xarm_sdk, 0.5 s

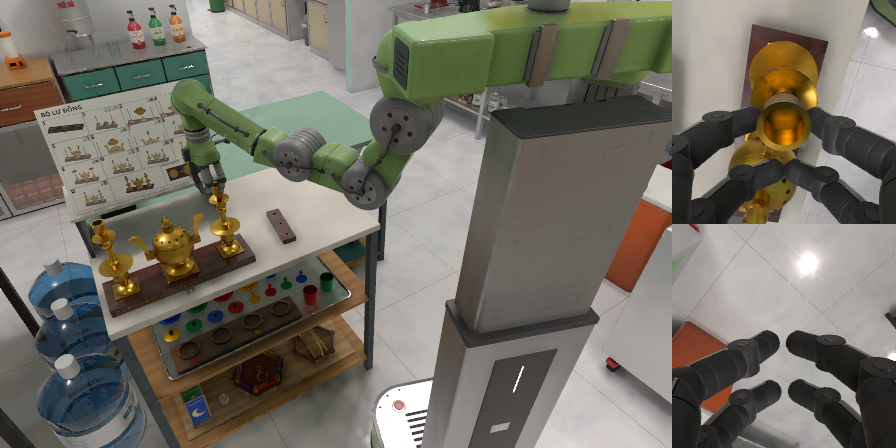R 387 -465 206, 22 -10 -97, 42 91 0, 3, tips 19 -10 146, 18 10 146, -18 10 147, -18 -10 147. L 411 619 254, 0 0 -100, -86 -51 0, 24, tips 19 19 147, 18 -21 146, -18 -7 143, -18 8 143. Base. Camera -648 470 901, 78 -14 -61, -20 -98 -3
right.set_servo_cartesian([387.5, -464.7, 205.6, 179.9, 14.1, 155.2])
right.set_gripper_position(24)
right.move_thumb(18.9, -10.0, 146.5)
right.move_index(18.4, 9.5, 146.2)
right.move_middle(-18.4, 10.1, 146.6)
right.move_ring(-18.4, -10.0, 146.5)
left.set_servo_cartesian([411.0, 618.5, 253.7, 179.8, 0.0, -59.5])
left.set_gripper_position(161)
left.move_thumb(18.8, 19.2, 146.6)
left.move_index(18.4, -20.7, 146.2)
left.move_middle(-18.4, -6.8, 142.8)
left.move_ring(-18.4, 7.7, 142.8)
base.move(0.0, 0.0, 0.0)

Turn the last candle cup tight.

right.set_servo_cartesian([387.7, -464.5, 205.7, 179.9, 14.1, 155.2])
right.move_thumb(18.9, -10.2, 146.6)
right.move_index(18.4, 9.7, 146.3)
right.move_middle(-18.4, 10.1, 146.3)
right.move_ring(-18.4, -10.3, 146.6)
left.set_servo_cartesian([431.2, 616.9, 253.5, 180.0, 0.1, -127.8])
left.set_gripper_position(62)
left.move_thumb(18.6, 10.2, 143.5)
left.move_index(18.4, -7.2, 142.0)
left.move_middle(-18.4, -6.3, 142.3)
left.move_ring(-18.4, 7.2, 142.3)
base.move(0.0, -0.1, 0.0)
